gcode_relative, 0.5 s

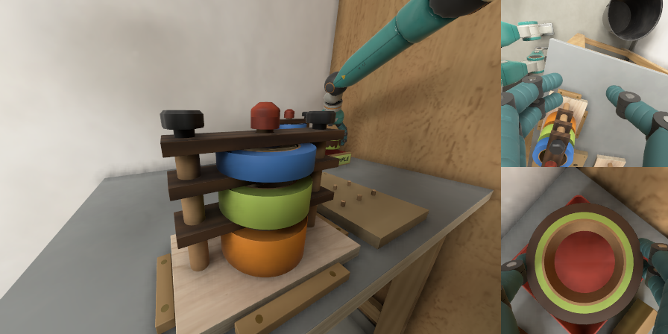R 433 -807 897, 19 -48 -86, -92 -40 2, 104, tips 0 -62 146, 12 58 147, -12 59 147. L 386 50 1088, 0 1 -100, 100 -8 0, 44, tips 0 31 145, 12 -30 146, -12 -30 147. Base. Head -46 18. Camera 168 -67 1009, 66 -68 -31, -72 -70 0

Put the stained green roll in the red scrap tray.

T1 G91 G1 X3.1 Y4.0 Z-5.6 A0.0 B0.0 C-0.5 S89.0
T2 G91 G1 X0.0 Y0.0 Z0.0 A0.0 B0.0 C0.0 S44.7
